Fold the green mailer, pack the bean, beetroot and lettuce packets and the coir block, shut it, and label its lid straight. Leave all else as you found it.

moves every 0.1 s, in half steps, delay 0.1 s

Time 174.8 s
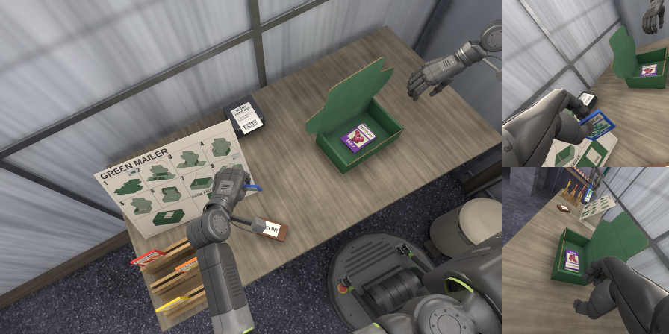C566 R615708394493600498402493482041t515519625i521575625m504575625r488576621l473578609e704665359 L480692322515595528482531407002t515464624i523446625m506447625r490457556l478458551e488657213

L592514557511532496500
L593518554511532496500
L594516556511532496500
L594518558511534496500e490510566
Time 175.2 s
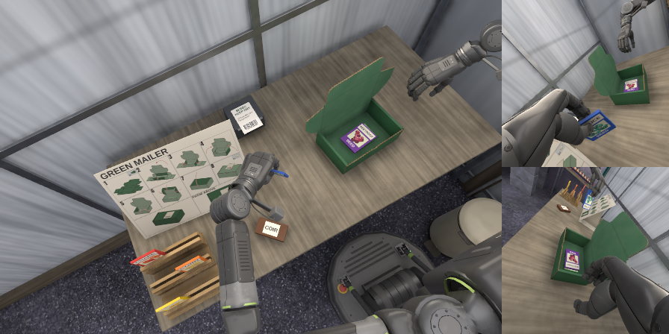C566 R615708394493600498402493482041t515519625i521575625m504575625r488576621l473578609e704665359 L497695333523592531464538415003t515465624i523447625m506447625r490457556l478458551e486658221

L592516557511532496500
L591516555512532498500i500504498
L593516554511532496500
L591516555511532496500e506524584
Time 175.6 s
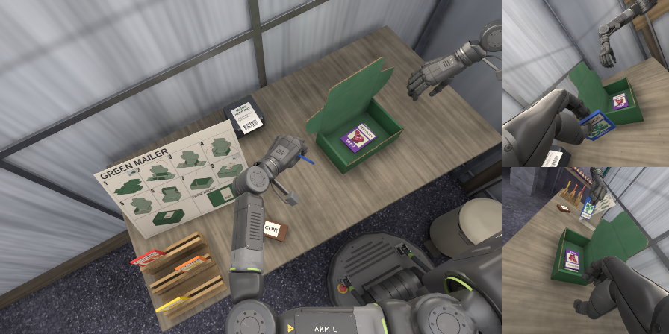C566 R615709395493600498402493482041t515519625i521575625m504575625r488576621l473578609e704665359 L516699345533589531446545429003t515465624i523447625m506447625r490457556l478458551e484661236

L594516556511532496500
L594518556510530499500e519540593
L591520555510528497500
L591524555511524494500
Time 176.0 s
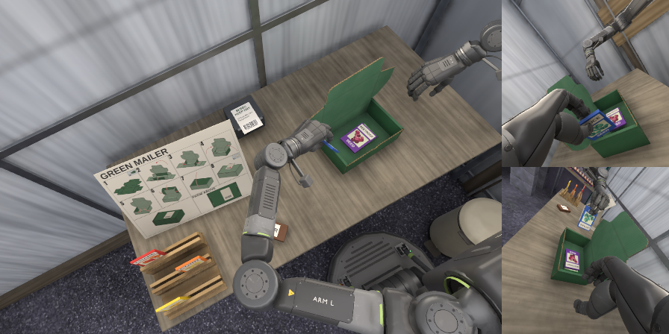C566 R615709395493600498402493482041t515519625i521575625m504575625r488576621l473578609e704665359 L536703358541586529432551446002t515465624i524447625m506447625r490457556l478458551e487667254

L589526554510516493500e539554576
L588532552508506491500
L585538550507500489500
L575546543508500491500
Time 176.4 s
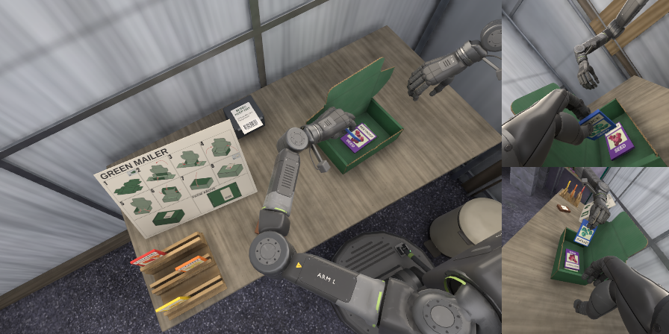C566 R615708395493600498402493482041t515519625i521575625m504575625r488576621l473578609e704665359 L555709369549582530431558457003t515465624i524447625m506447625r490457556l478458551e494678271

L564552536508500491500
L546558527506498492500
L531558517504498494500
L517550507
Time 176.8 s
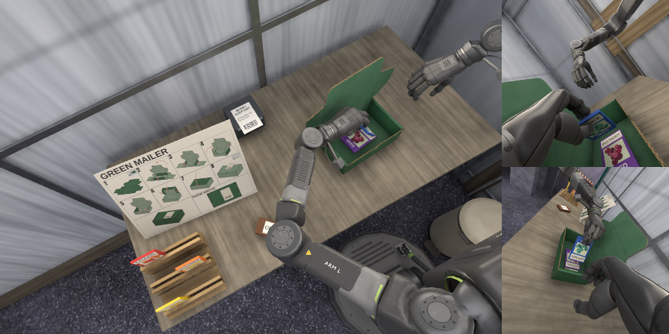C566 R615709395493600498402493482041t515519625i521575625m504575625r488576621l473578609e704665359 L567721377554577533434563459003t515465624i524447625m506447625r490457556l478458551e504690279

L507536502502500499500
L502520499
hold
hold
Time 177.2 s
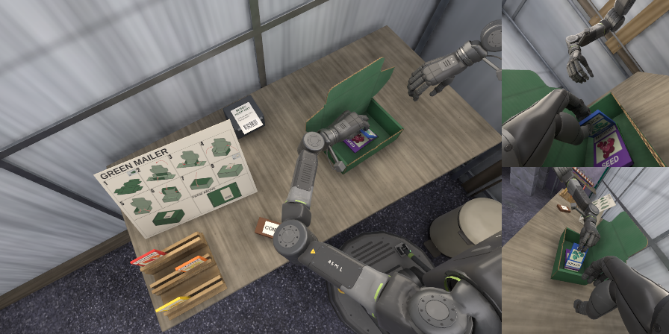C566 R615709395493600498402493482041t515519625i521575625m504575625r488576621l473578609e704665359 L569728378555577534435564460002t515465624i524447624m506447625r490457556l478458551e508696280

hold
hold
L499498496
L496498495
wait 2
L499498496
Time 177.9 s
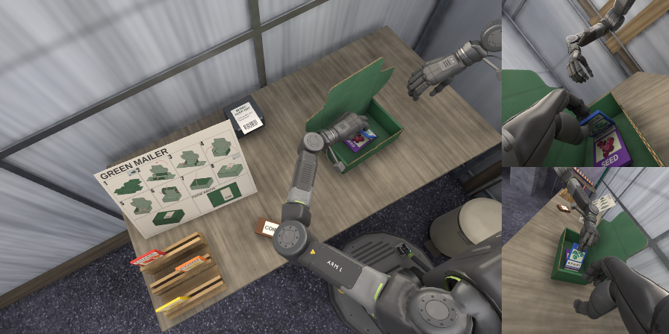C566 R615709395493600498402493482041t515519625i521575625m504575625r488576621l473578609e704665359 L569728378554577534435564460003t515465624i524447624m506447625r490457556l478458551e508696280

hold
Lt500490497i499503499
L499492498t500496499i500501500m500502499
L502488499t500501500i500499500m500499500
L496504495496500506500t500501500i500499500
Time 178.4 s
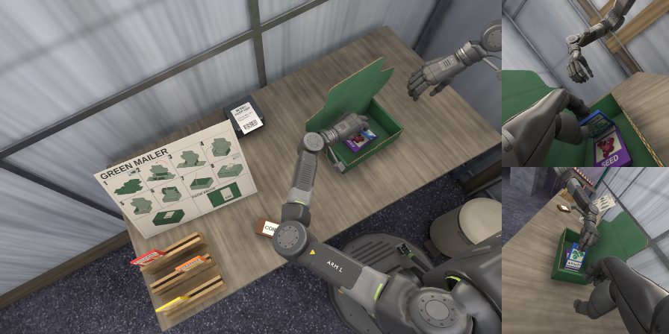C566 R615709395493600498402493482041t515519625i521575625m504575625r488576621l473578609e704665359 L569727378554577534435564460004t515466624i524446625m506447625r490457556l478458551e508696280

L488526489492500513500t500502500i500498500m500498500
L486532490489500518500t500502500i500497500m500498500
L489526493489500518500t500504500i500495500m500494500
L494522494491500518500t500510500i500489500m500487500r500502503l500500503
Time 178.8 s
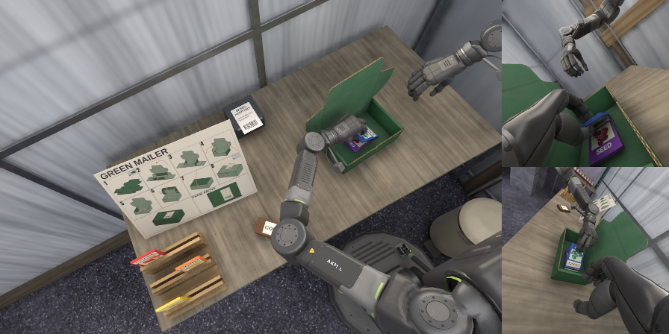C566 R615709395493600498402493482041t515519625i521575625m504575625r488576621l473578609e704665359 L567732376547583529429555456009t515468624i524444625m506445625r490457556l478458551e506694281

L494522494490500516500t500515500i500484501m500483500r500502506l500501504
L494520494489500518500t500514500i500484501m500484500r500501505l501503506
L494516496487500519500t500508500r500500503l501502503
L494514496488500521500r500500502
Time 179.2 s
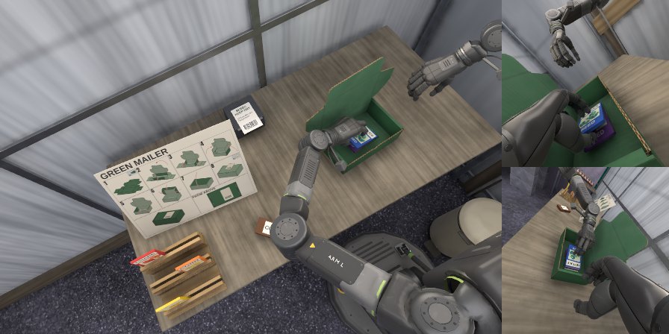C566 R615709395493600498402493482041t515519625i521575625m504575625r488576621l473578609e704665359 L565738375536591522423542452041t515483624i524427626m506427625r490459561l478460556e506689283

L494514496488500521500r500500502l500500502
L491510492488500521500r500500502
L486504488486500523500r500500502
L483476487489500518500r500500502l501500501e492446513
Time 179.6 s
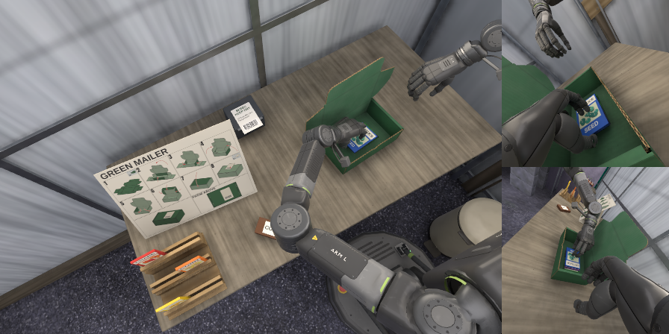C566 R615709395493600498402493482041t515519625i521575625m504575625r488576621l473578609e704665359 L563741374522597513418526449046t515485624i524424626m506424625r490459564l478460558e506683287

L486442488495500510500t500498500e485440505
L486428490
L488434489r500501501l500501501
L486442490
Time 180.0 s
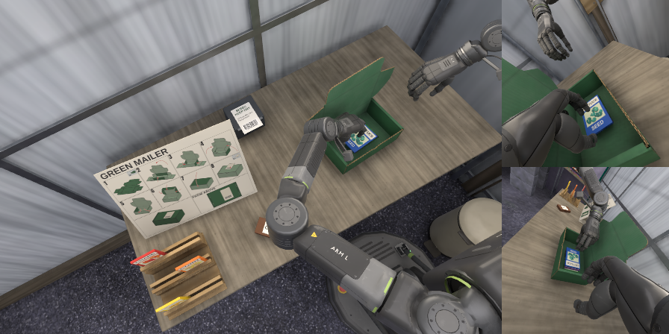C566 R615709395493600498402493482041t515519625i521575625m504575625r488576621l473578609e704665359 L560730372515598510417518448044t515483624i524424626m506424625r490459565l479460559e503671288

L487442492
L491460492
L498482494
L501496496498500501500
